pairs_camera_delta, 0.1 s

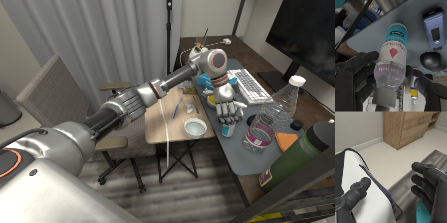R 285 718 183, -57 80 -21, -81 -50 30, 70, tips 0 -45 145, 23 43 146, 0 43 146, -23 43 146. L 258 20 616, 44 83 34, 52 -54 66, 41, tips 0 29 144, 23 -29 147, 0 -30 147, -23 -14 145. Base. Head 28 45. Camera 1309, 0 -71 -71

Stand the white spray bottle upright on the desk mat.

R: position x=+0 y=+0 z=+0 grip=+1 thumb thumb_x=+0 thumb_y=+0 thumb_z=+0 index index_x=+0 index_y=+0 index_z=+0 middle middle_x=+0 middle_y=+0 middle_z=+0 ring ring_x=+0 ring_y=+0 ring_z=+0 | L: position x=+0 y=+0 z=+0 grip=+13 thumb thumb_x=+0 thumb_y=+9 thumb_z=+0 index index_x=+0 index_y=-8 index_z=+0 middle middle_x=+0 middle_y=-9 middle_z=+0 ring ring_x=+0 ring_y=-14 ring_z=+2 | base forward=+0 left=+0 turn_left=+0.0 | head pan=-0.1 tilt=+0.0
